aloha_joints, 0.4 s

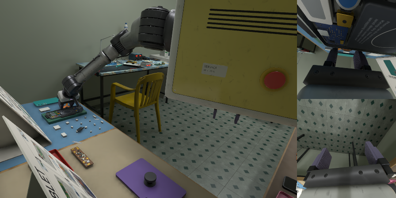R joints 81 18 -116 99 -104 64 -94, 448 -35 908, 0 0 -100, 0 -100 0, 94. L joints 79 41 138 87 -32 -45 79, 186 785 874, 21 55 -81, -93 37 0, 44. Torso joints 446. Base. Camera -499 28 1310, 87 34 -37, 40 -91 9
[1.379, 0.716, 2.409, 1.521, -0.560, -0.786, 1.373, 0.47, 1.411, 0.307, -2.019, 1.720, -1.819, 1.112, -1.635, 1.00, 0.446, 0.000, 0.000, 0.000]

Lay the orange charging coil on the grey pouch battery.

[1.379, 0.717, 2.409, 1.521, -0.560, -0.786, 1.372, 0.36, 1.411, 0.307, -2.019, 1.720, -1.820, 1.112, -1.634, 1.00, 0.446, 0.000, 0.000, 0.000]
